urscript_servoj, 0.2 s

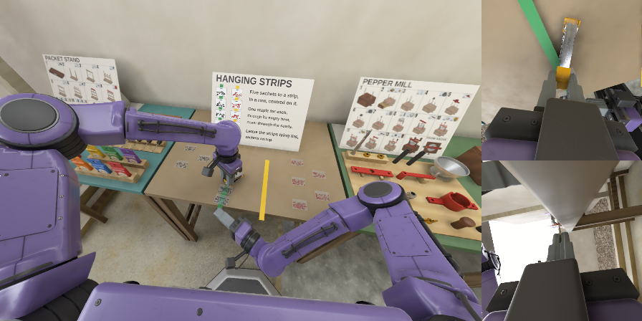R joints 76 24 50 127 -75 78 6, 340 95 762, 59 81 0, 0 0 -100, 2. L joints 121 24 57 104 -40 -83 47, 453 76 804, -5 5 -100, -68 -74 0, 20. Torso joints 593. Base. Camera 127 5 1305, 64 4 -76, 7 -100 0
servoj([1.3325, 0.4208, 0.8670, 2.2152, -1.3154, 1.3663, 0.1063]) # right
rq_move(251) # right
servoj([2.1059, 0.4194, 0.9921, 1.8157, -0.6988, -1.4471, 0.8220]) # left
rq_move(200) # left
set_torso([0.593])
set_base([0.000, 0.000, 0.0000])

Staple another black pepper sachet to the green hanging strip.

rq_move(255) # right
rq_move(254) # left
set_base([0.000, 0.000, 0.0002])
